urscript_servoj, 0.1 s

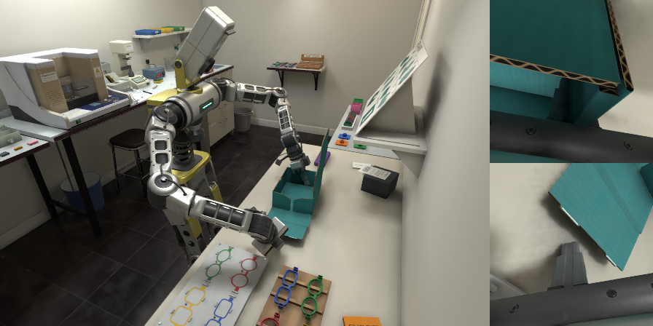R joints 56 55 -71 69 -66 64 -152, 501 -293 19, 11 59 -80, 47 68 56, 0. L joints 78 34 -106 97 50 -57 81, 519 117 20, 45 -8 -89, -1 100 -9, 9. Torso joints 464. Base. Camera 683 -1018 736, -33 81 -48, 93 37 -2
servoj([0.9746, 0.9670, -1.2427, 1.2062, -1.1541, 1.1148, -2.6444]) # right
rq_move(255) # right
servoj([1.3664, 0.5921, -1.8437, 1.6909, 0.8654, -0.9940, 1.4185]) # left
rq_move(234) # left
set_torso([0.464])
set_base([0.000, 0.000, 0.0000])

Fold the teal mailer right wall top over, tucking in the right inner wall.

servoj([0.9800, 0.9511, -1.2556, 1.2559, -1.1887, 1.0827, -2.5789]) # right
servoj([1.3520, 0.5913, -1.8497, 1.6939, 0.8199, -0.9855, 1.4477]) # left
rq_move(255) # left
set_base([0.000, 0.000, -0.0002])
